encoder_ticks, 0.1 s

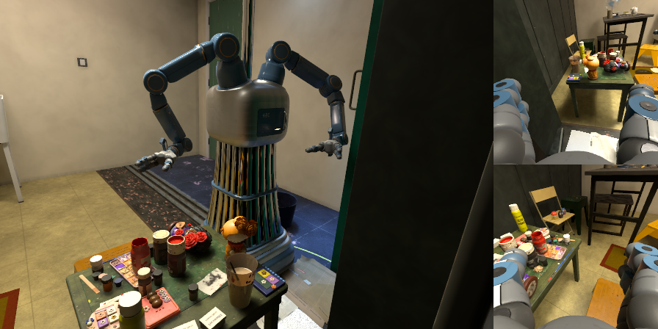R joints 111 93 2 95 131 100 -101, 22 -534 703, 45 -86 -22, -89 -44 -9, 109, tips 0 -67 117, 15 65 118, -15 65 118. L joints 58 95 24 76 29 56 -72, 413 100 769, 23 -97 -11, -97 -22 -8, 115, tips 0 72 116, 15 -71 117, -15 -71 117. Torso joints 263. Camera 1034 -932 1042, -71 64 -29, 66 75 4
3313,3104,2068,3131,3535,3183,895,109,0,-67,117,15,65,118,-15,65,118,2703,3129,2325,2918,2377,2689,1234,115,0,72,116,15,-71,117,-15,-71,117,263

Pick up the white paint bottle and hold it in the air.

3286,3059,2104,3153,3573,3156,884,91,0,-57,116,15,55,117,-15,55,117,2703,3131,2325,2916,2377,2689,1234,115,0,72,116,15,-71,117,-15,-71,117,263
